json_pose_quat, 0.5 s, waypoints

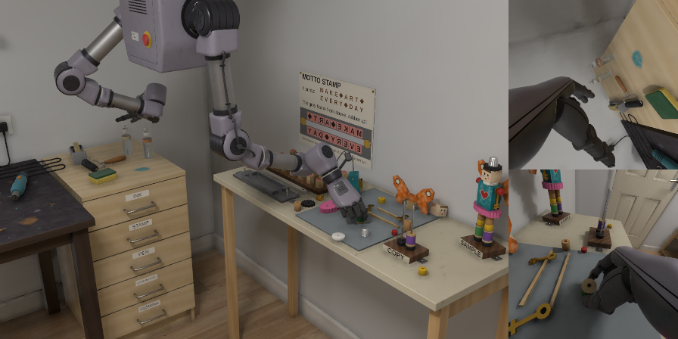R 416 -401 832, 42 -4 -91, -25 -96 -8, 12, tips 15 27 125, 22 65 126, 5 44 74, -11 40 66, -27 38 59. L 23 484 1012, -69 59 -42, -71 -66 24, 96, tips 15 12 123, 26 -105 124, 5 -106 125, -16 -106 122, -40 -102 103. Base. Camera -752 -1592 1643, 51 78 -37, 83 -56 -3
{"right": {"position": [0.416, -0.401, 0.832], "rotation": [0.010, -0.967, 0.134, -0.217], "gripper": 0.012, "thumb": [0.015, 0.027, 0.125], "index": [0.022, 0.065, 0.126], "middle": [0.005, 0.044, 0.074], "ring": [-0.011, 0.040, 0.066], "little": [-0.027, 0.038, 0.059]}, "left": {"position": [0.023, 0.484, 1.012], "rotation": [0.117, -0.744, 0.397, 0.524], "gripper": 0.096, "thumb": [0.015, 0.012, 0.123], "index": [0.026, -0.105, 0.124], "middle": [0.005, -0.106, 0.125], "ring": [-0.016, -0.106, 0.122], "little": [-0.040, -0.102, 0.103]}, "base": [0.000, 0.000, 0.000]}

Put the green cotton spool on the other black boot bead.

{"right": {"position": [0.416, -0.410, 0.858], "rotation": [0.009, -0.963, 0.158, -0.216], "gripper": 0.000, "thumb": [0.016, 0.039, 0.122], "index": [0.021, 0.054, 0.122], "middle": [0.005, 0.044, 0.068], "ring": [-0.011, 0.040, 0.061], "little": [-0.027, 0.038, 0.055]}}
